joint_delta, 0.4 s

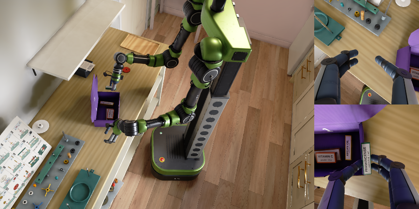R joints -10 9 95 37 -85 95, 566 -73 976, 25 0 -97, 4 -100 1, 14, tips 0 -15 145, 12 16 147, -12 15 146. L joints 24 0 104 48 -83 66, 569 329 1002, 58 10 -81, 18 -98 0, 39, tips 0 29 145, 12 -28 146, -12 -28 146. Torso joints 771. Base. Camera 420 1127 2434, -9 -59 -80, -100 3 9

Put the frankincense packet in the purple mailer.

R372588374484551587486t500511496i500491497m500491497 L500500500501500500499t500499500i500500500m500500500 B500500500
